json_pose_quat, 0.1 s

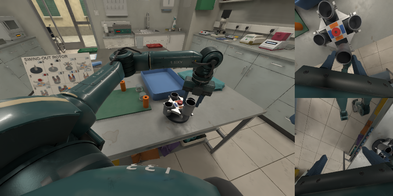R 370 -190 332, 0 0 -100, 0 100 0, 110. L 497 74 166, 0 2 -100, 21 -98 -2, 49. Base. Head 35 41. Camera 98 48 491, 62 43 -66, 57 -82 0
{"right": {"position": [0.370, -0.190, 0.332], "rotation": [0.000, 0.000, -1.000, 0.000], "gripper": 0.110}, "left": {"position": [0.497, 0.074, 0.166], "rotation": [0.008, -0.994, -0.108, 0.001], "gripper": 0.049}, "base": [0.000, 0.000, 0.000], "head": [0.610, 0.714]}

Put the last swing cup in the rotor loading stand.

{"left": {"position": [0.497, 0.076, 0.145], "rotation": [0.004, -0.994, -0.112, -0.001], "gripper": 0.039}, "head": [0.609, 0.714]}
